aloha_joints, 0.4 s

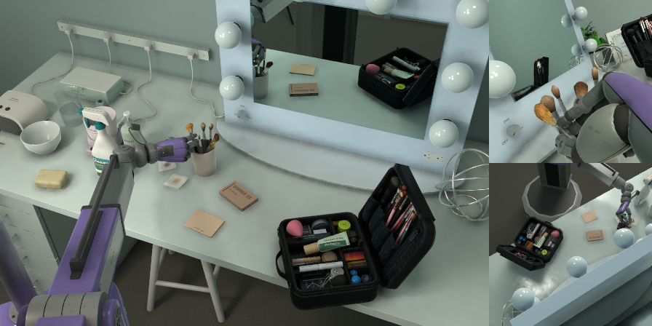R joints -71 76 220 -88 -68 164, 491 689 126, 73 56 -39, 68 -67 30, 6, tips 15 36 121, 24 56 122, 6 57 122, -8 29 64, -17 31 57. Torso joints 594. Camera 174 -710 1290, 25 70 -67, 93 -37 -4
[-1.244, 1.320, 0.220, -1.528, -1.182, 2.861, 0.06, 0.015, 0.036, 0.121, 0.024, 0.056, 0.122, 0.006, 0.057, 0.122, -0.008, 0.029, 0.064, -0.017, 0.031, 0.057, 0.594]

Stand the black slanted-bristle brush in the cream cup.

[-1.245, 1.318, 0.221, -1.528, -1.187, 2.861, 0.09, 0.015, 0.034, 0.122, 0.024, 0.057, 0.122, 0.006, 0.058, 0.123, -0.008, 0.028, 0.064, -0.017, 0.031, 0.057, 0.594]
